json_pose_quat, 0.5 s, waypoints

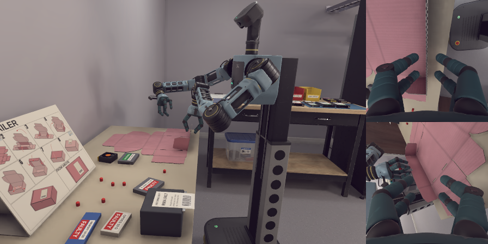R 468 -260 136, -26 81 -53, 32 -45 -84, 45, tips 18 -31 131, 19 31 131, -19 31 131, -19 -31 131. L 337 -17 89, 17 -3 -98, -97 16 -17, 29, tips 19 23 130, 19 -22 131, -19 -22 130, -19 23 130. Base. Camera 497 1248 464, -9 -96 -25, -100 8 3
{"right": {"position": [0.468, -0.260, 0.136], "rotation": [0.484, -0.849, -0.207, 0.037], "gripper": 0.045, "thumb": [0.018, -0.031, 0.131], "index": [0.019, 0.031, 0.131], "middle": [-0.019, 0.031, 0.131], "ring": [-0.019, -0.031, 0.131]}, "left": {"position": [0.337, -0.017, 0.089], "rotation": [0.057, -0.645, 0.759, -0.066], "gripper": 0.029, "thumb": [0.019, 0.023, 0.130], "index": [0.019, -0.022, 0.131], "middle": [-0.019, -0.022, 0.130], "ring": [-0.019, 0.023, 0.130]}, "base": [0.000, 0.000, 0.000]}

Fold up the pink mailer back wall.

{"right": {"position": [0.467, -0.259, 0.136], "index": [0.019, 0.030, 0.131]}, "left": {"position": [0.343, -0.018, 0.050], "rotation": [0.064, -0.644, 0.758, -0.076], "gripper": 0.004, "thumb": [0.019, 0.012, 0.131], "index": [0.019, -0.011, 0.131], "middle": [-0.019, -0.014, 0.131], "ring": [-0.019, 0.012, 0.131]}}
